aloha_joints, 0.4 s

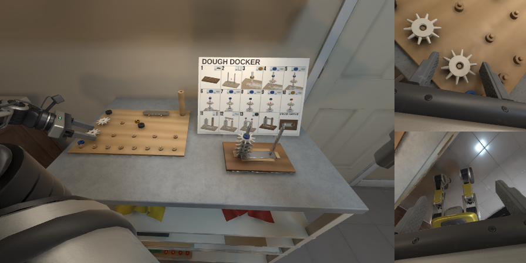R joints 108 35 -65 113 -61 115 -93, 319 -121 288, 0 0 -100, 0 -100 0, 110. L joints 91 116 -113 68 -32 61 -92, 238 662 26, 66 -25 -70, -36 -93 0, 68. Torso joints 409. Base. Head 35 40. Camera 110 49 412, 63 44 -64, 57 -82 0
[1.583, 2.020, -1.976, 1.194, -0.559, 1.067, -1.605, 0.62, 1.877, 0.609, -1.138, 1.965, -1.062, 2.003, -1.615, 1.00, 0.409, 0.000, 0.000, 0.000, 0.612, 0.697]

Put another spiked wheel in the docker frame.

[1.573, 2.023, -1.965, 1.203, -0.568, 1.061, -1.597, 0.45, 1.877, 0.609, -1.138, 1.965, -1.062, 2.003, -1.615, 1.00, 0.409, 0.000, 0.000, 0.000, 0.612, 0.697]
